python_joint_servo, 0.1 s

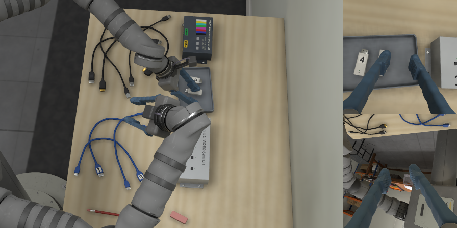R joints 87 37 -68 87 -89 117 -137, 480 -83 322, -41 58 -71, -50 -79 -36, 36. L joints 79 27 -97 85 -140 59 -148, 700 67 48, 53 -22 -82, -39 -92 0, 36. Camera 373 -754 1676, 13 42 -90, 97 -24 3
right.servo_j([1.512, 0.651, -1.190, 1.512, -1.558, 2.040, -2.386])
right.gripper.move(0.036)
left.servo_j([1.383, 0.479, -1.690, 1.475, -2.449, 1.035, -2.590])
left.gripper.move(0.036)

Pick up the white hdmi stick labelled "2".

right.servo_j([1.512, 0.651, -1.190, 1.513, -1.559, 2.040, -2.386])
left.servo_j([1.381, 0.488, -1.690, 1.480, -2.448, 1.031, -2.592])
